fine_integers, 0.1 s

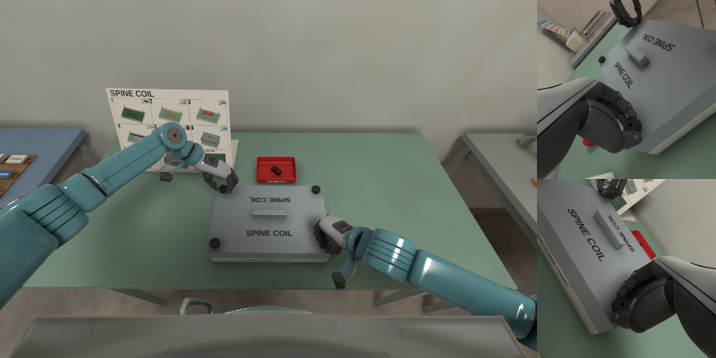R 307 -151 104, 0 1 -100, 93 36 0, 19, tips 14 29 124, 24 64 125, 6 63 125. L 485 145 104, 0 1 -100, 1 100 1, 19, tips 15 -29 124, 24 -63 126, 7 -63 125. Base. Head 0 53. Camera 100 0 668, 60 0 -80, 0 -100 0
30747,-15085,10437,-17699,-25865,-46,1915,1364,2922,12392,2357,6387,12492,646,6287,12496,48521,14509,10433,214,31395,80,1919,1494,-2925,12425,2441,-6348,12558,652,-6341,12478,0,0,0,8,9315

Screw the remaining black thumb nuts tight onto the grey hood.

30750,-15077,10345,-23013,-21359,41,440,1595,4403,12005,2240,5723,12309,622,5601,12247,48510,14510,10233,7155,30647,70,434,1677,-4415,12017,2271,-5366,12266,629,-5803,12288,5,-2,1,-2,9320
